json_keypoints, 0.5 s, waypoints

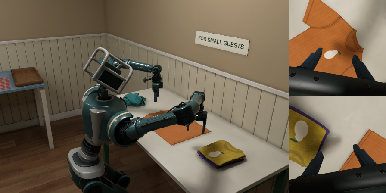R 479 -257 131, 0 1 -100, -66 75 0, 79. L 487 189 173, 0 0 -100, 64 77 0, 79. Base. Camera -415 -1232 874, 46 80 -38, 87 -49 0
{"right": {"points": [478.4, -257.6, 251.0, 511.5, -293.7, 130.8, 445.7, -219.7, 131.3]}, "left": {"points": [487.1, 188.9, 292.8, 518.5, 226.9, 172.7, 455.1, 150.8, 172.9]}, "base": [0.0, 0.0, 0.000]}

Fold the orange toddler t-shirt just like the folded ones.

{"right": {"points": [473.3, -220.0, 234.9, 472.6, -263.7, 114.4, 473.6, -173.7, 115.4]}, "left": {"points": [478.0, 203.6, 263.3, 475.8, 248.7, 143.3, 479.4, 158.7, 143.2]}, "base": [-0.1, 0.2, 0.000]}
